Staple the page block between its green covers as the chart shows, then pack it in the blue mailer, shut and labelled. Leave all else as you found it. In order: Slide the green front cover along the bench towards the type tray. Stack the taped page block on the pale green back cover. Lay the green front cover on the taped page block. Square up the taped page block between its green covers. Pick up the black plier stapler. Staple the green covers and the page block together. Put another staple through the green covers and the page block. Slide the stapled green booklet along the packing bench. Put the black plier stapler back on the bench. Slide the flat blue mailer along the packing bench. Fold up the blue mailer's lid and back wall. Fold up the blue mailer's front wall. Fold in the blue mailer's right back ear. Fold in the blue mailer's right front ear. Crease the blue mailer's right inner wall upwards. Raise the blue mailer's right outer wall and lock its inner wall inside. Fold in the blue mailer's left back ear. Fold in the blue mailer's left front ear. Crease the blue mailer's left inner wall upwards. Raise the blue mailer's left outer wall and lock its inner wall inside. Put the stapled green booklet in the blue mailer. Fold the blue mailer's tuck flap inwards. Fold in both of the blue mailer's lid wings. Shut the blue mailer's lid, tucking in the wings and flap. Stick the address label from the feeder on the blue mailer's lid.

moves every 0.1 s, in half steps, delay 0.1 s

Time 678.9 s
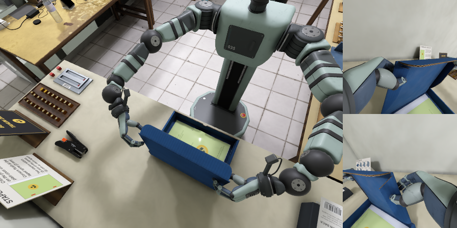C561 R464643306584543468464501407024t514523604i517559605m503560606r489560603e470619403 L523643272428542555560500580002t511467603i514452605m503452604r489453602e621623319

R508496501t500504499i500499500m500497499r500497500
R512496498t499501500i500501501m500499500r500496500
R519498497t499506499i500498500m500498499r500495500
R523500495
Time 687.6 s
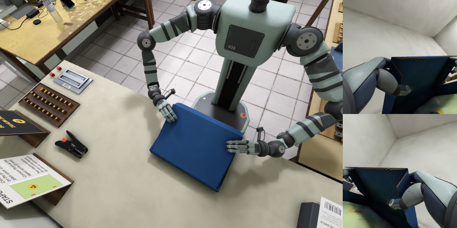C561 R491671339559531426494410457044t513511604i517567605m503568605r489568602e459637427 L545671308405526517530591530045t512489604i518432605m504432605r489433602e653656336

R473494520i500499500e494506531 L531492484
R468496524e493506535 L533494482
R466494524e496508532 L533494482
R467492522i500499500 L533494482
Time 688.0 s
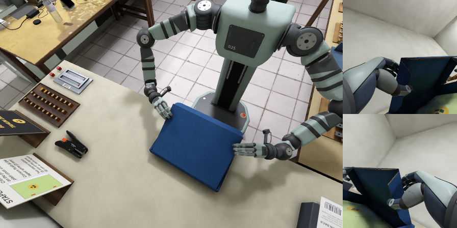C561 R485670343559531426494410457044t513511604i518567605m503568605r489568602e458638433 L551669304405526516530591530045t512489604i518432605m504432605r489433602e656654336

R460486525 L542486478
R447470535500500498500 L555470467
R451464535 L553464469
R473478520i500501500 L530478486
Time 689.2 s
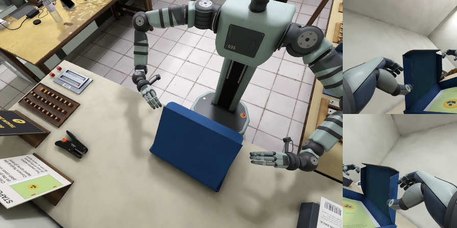C561 R474658351555544429504413450050t513508605i518571605m503571605r489571602e455626448 L563664293409536519540589520039t512487604i518435605m504435605r489435602e660646336

R516444514522498531500t500489500i500511500m500511500r500510500 L506496471479512477500t500496500i500505500m500505500r500505500
R516444514522498531500t500491500i500509500m500509500r500508500 L504496470477512475500i500504500m500505500r500505500
R516444512520498531500m500506500r500506500e516452545 L504496472477512475500t500496500i500504500m500505500r500505500
R516444512520498531500r500503500e517456537 L504494472479514477500i500504500m500505500r500505500
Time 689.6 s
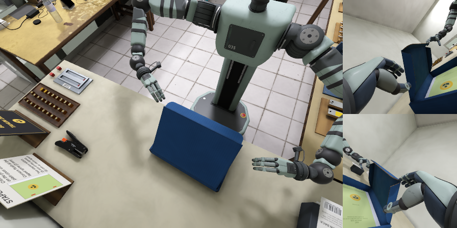C561 R478647354543566438523426437076t513495605i518584605m503583605r489583602e457610461 L565664286419555520556583502029t513482604i518441605m504441605r489441602e657639331

R516444512522498531500t500499500 L504496472479514477500t500496500i500504500m500505500r500505500
R519444511522498531500 L502498472479512475500t500496500i500504500m500505500r500505500
R533456499523502523500 L488508472486506472500t500496500i500504500m500505500r500505500
R546466486526504516500 L470518469491502466500t500496500i500504500m500505500r500505500
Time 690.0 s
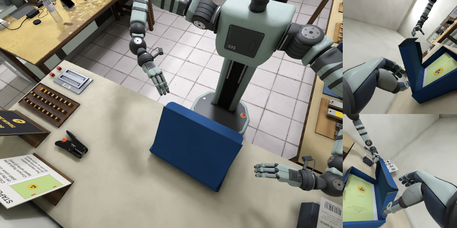C561 R481637356527582450538443428078t512494605i518585605m503585605r489585602e461600467 L565665280432571517569570484019t513478604i518446605m504448605r489448602e651631326

R555472480526506514500 L460524468491500464500t500496500i500504500m500505500r500505500
R558474478526506514500 L460524468491498464500t500496500i500505500m500505500r500505500
R558472478524506514500 L462524470491498464500t500496500i500505500m500505500r500505500
R558472478525506512500 L465520475490500468500t500496500i500505500m500505500r500505500
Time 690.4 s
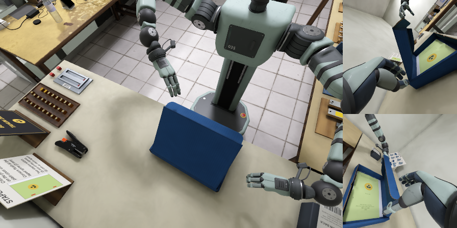C561 R493632352516593467540463416078t513494605i518585605m503585605r489585602e467583459 L558671272452587512585549480009t513473604i518451605m504454605r489454602e637623321

R558474478527506512500 L478512485495500479500t500496500i500505500
R558476476527506512500 Lt500496500i500505500
R559484468529506512500 L502500502t500496500
R561494456533506513500 Lt500495500
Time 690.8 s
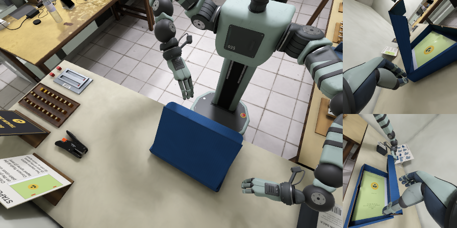C561 R505627347506599485538484409078t513494605i518585605m503585605r489585602e479568447 L554674269464593510590537479000t513469604i518456606m504458605r489458602e626620319

R560502450535508513500 Lt500495500
R560502448535508513500 Lt500497499i499503499m500501500
R560502450535508513500 Lt501488495i499508497m500504498
R559502452535508513500 Lt500495498i499504498m500502499
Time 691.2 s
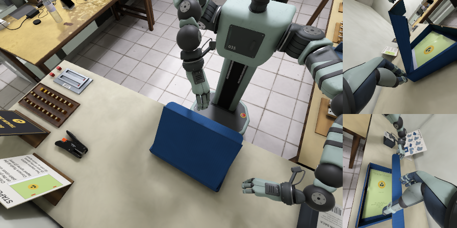C561 R517627337497599512533512407078t513494605i518585605m503585605r489585602e496559426 L554674269464593509590538479000t513466605i518458606m504458605r489458602e626620319

R559504452535510513500 Lt500497499i500503499
R555504455533508513500 L499496504498500500500
R534502474519504507500 Lt501497499
hold
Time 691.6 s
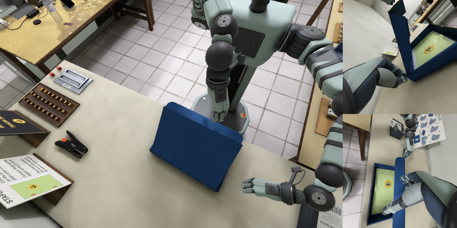C561 R530628327489592537525539411078t513494605i518585605m503585605r489585602e519564403 L555674269464593509590537479000t512465604i518458606m504459605r489458602e627619319

hold
hold
R500498502500500500500
hold
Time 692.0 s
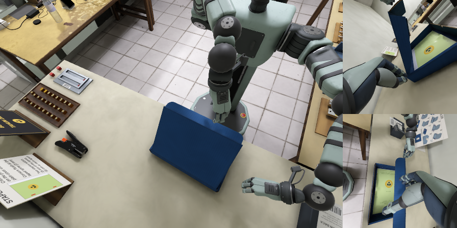C561 R529628327489592537525539411078t513494605i518585605m503585605r489585602e519564403 L554673269464593509590537479000t512465604i518458606m504459605r489458602e627619319

B503503500
B511513499
B521525498
B527533498
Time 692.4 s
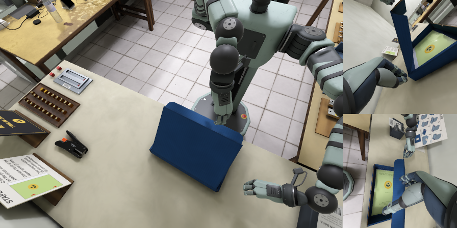C561 R531627322490592537525538411078t513494605i518585605m503585605r489585602e521565396 L555673264464593508590537478000t512465604i518458606m504459605r489458602e628619312

L505508491 B527534499
B522528499
B512515499
hold
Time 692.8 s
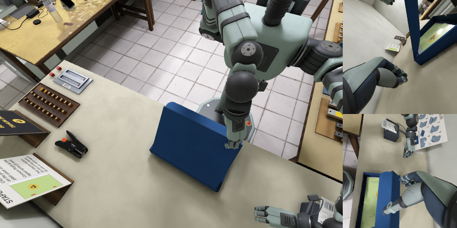C561 R537629305489592538524540412078t513494605i518585605m503585605r489585602e526565384 L561675247463593510590538479000t512465604i518458606m504459605r489458602e633620300

hold
hold
hold
hold
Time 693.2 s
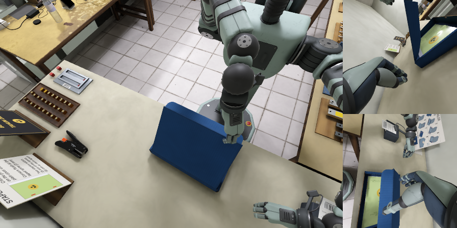C561 R535627309490592537524538411078t513494605i518585605m503585605r489585602e525564384 L560673251464593509590537478000t512465604i518458606m504459605r489458602e633619299

hold
hold
hold
hold
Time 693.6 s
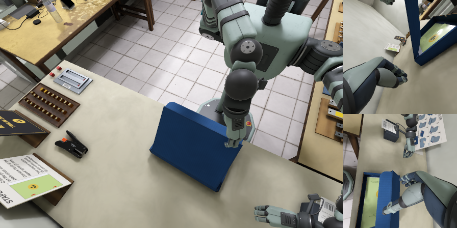C561 R536628307489592538524539411078t513494605i518585605m503585605r489585602e526564383 L560674249464593509590537478000t512465604i518458606m504459605r489458602e633619299

R499522504 L470516512
R502546502 L439534520
R499556504502500500500 L424542524
R499554508500500500500t500498500i500502500m500502500r500502500 L424538524
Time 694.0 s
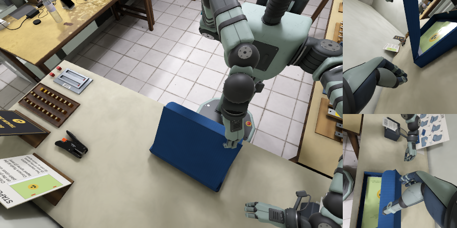C561 R536634307490592538524539411078t513494605i518585605m503585605r489585602e525565383 L552678252464593509590537478000t512465604i518458606m504459605r489458602e629622299

R507546519492500499500t500496499i500504499m500505500r500505500 L426538526498502500500
R518538531484500496500m500504500 L427538528
R523534536481500493500i500502499 L430532535
R523534536480498495500i500503499 L432524541
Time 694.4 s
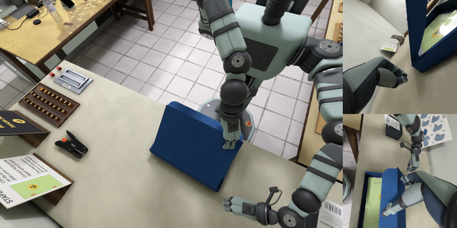C561 R539644311491594532525533409081t512490604i518587605m503589605r489590602e521565384 L536687257464593509590537477000t512465604i518458606m504459605r489458602e617628299

R521534535480498495500 L433520543
R522536533483500494500i500504499m500501500 L438522542
R518540531483500494500 L436522541
R514544526480500495500 L440520542
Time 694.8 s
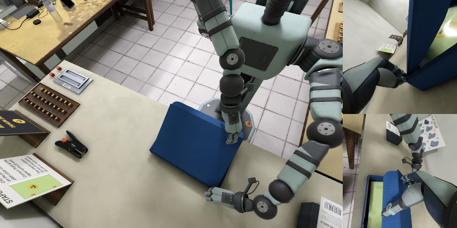C561 R543652317495598518526519405081t512490603i517590604m503589605r489590602e515563388 L522692265464593509590537477000t512465604i518458606m504459605r489458602e609631301

R512546526480500495500 L467512536
R511546526480500495500 L496502526
R513546524480500495500i501501500 L508496513
R513548524481498493500t500501501i501499501m500498500r500498500
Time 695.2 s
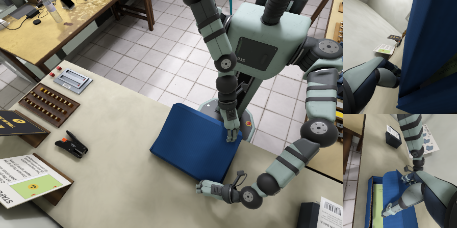C561 R546662322499600503526503404081t512490603i517590604m503590605r489590602e511565388 L516695271464593509590537477000t512465604i518458606m504459605r489458602e605633302

R507546519479498493500t500503501i500498501m500499500r500497500e467536475
R500544516475500492500t500510502i500493502m500497500e461544474
R498544514473500494500t500518503i500489503m500494500e458552472
R498540514477500495500t500498500i500498501m500499500
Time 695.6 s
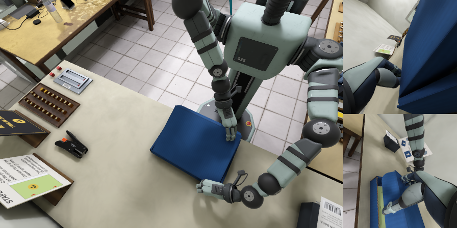C561 R547672324504599486527485405078t513497605i517587605m503587605r489587602e505572384 L516695271464593509590537477000t512465604i518458606m504459605r489458602e606632302

R499526510484500496500
Ri500503499m500502500
hold
hold
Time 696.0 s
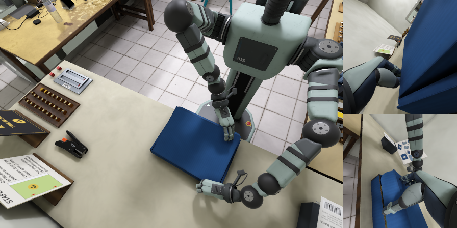C561 R547677325507597476526475407081t512493604i518587605m503587605r489587602e499580380 L516695272464593509590537477000t512465604i518458606m504459605r489458602e606632302

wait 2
Ri501499500
hold
R498502500496500499500t500505501i500495501m500497500r500496500 L503498505
R490506497488500496500t500507501i500492501m500493500r500495500 L505498509
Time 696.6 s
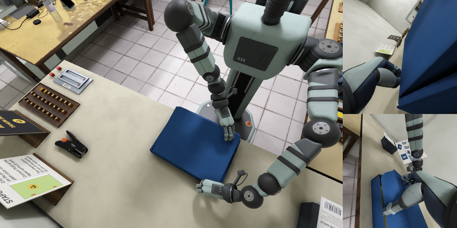C561 R547677325507597476526476407081t512492604i518587605m503587605r489587602e499580380 L516695271464593509590537477000t512465604i518458606m504459605r489458602e606632302

R482510496480500495500t500506500m500495500r500495500 L505498509
R478512495478500495500i500494500m500495500r500495500 L505498511
R478512497480500495500t498507500i500493500m500494500r500493500 L505500511
R484506498482500496500t497511500i500491500m500491500r500491500
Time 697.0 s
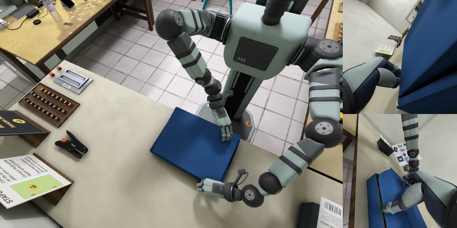C561 R544678323510593464525462411071t515496604i518579605m503580605r489580602e486593382 L517694273464593509590537477000t512465604i518458606m504459605r489458602e608631301

R488502498482500496500t497502500i500501500m500490500r500489500
R490502499484500496500t497508501i500497500m500499500r500495500
R490502499484500496500t497509501i500496500r500499500
R488502496484500496500
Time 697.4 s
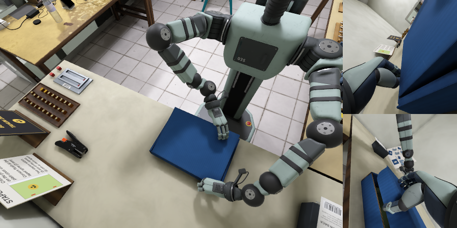C561 R542679323513588455524453415063t516498604i518576605m503571605r489570602e480601384 L517695273464593509590537477000t511465604i518458606m504459605r489458602e608631301

R490502497486500498500
R494500497t497508501
R498500498496500499500t497508500
R499498496t496509500i500498500m500499500
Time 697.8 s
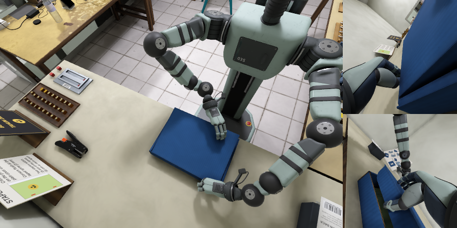C561 R540679323515584448523446419058t517503605i518571605m503574605r489571602e476610386 L517694273464593509590537477000t511465604i518458605m504459605r489458602e608631301

Rt497512500i499495500m500497500r500499500
Rt497513500i499494500m500495500r500497500
R502500502500500500500t497515499i500494500m500495499r500496500 L502498502
Rt497516498i500493499m500496499r500496500
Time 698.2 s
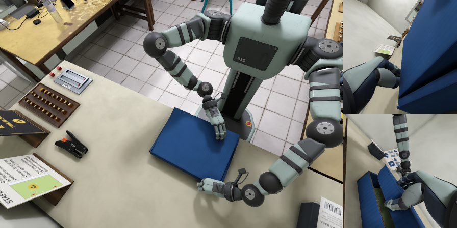C561 R540679323515584448522445419052t516506605i517569605m503572605r489570602e476610387 L517694273464593509590537477000t511465604i518458605m504459605r489458602e608631301

Rt498515498i500491499m500496499r500497500
Rt498507499i500493499m500498500r500497500
Rt498504500i500494500m500499501
hold
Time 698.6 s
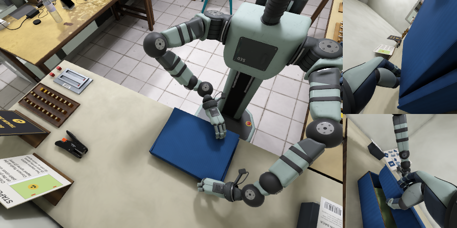C561 R540679323515584448522446419046t516510605i517569605m503568605r489565602e476610387 L517694273464593509590537477000t512465604i518458605m504459605r489458602e608631301

R500498498 L501500504
R501498494498498502500i500496500 L501500506
R501498492
Rt497508500
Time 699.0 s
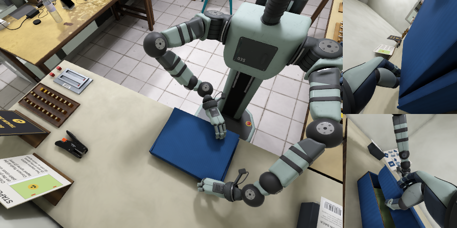C561 R540679322515584447522445419048t517507605i517568605m503568605r489564602e476610387 L517694273464593509590537477000t512465604i518458605m504459605r489458602e608631301

Rt497510499m500500499
Rt497512499
Rt497513499i500496500
Rm500499500
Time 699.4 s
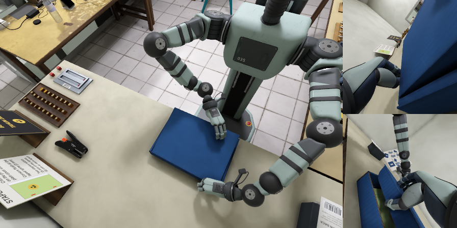C561 R540679322515584447523445419048t516507605i517567605m503567605r489564602e476610386 L517694273464593509590537477000t511465604i518458605m504459605r489458602e608631301

hold
hold
R503500496506498503500
R503500496511496506500
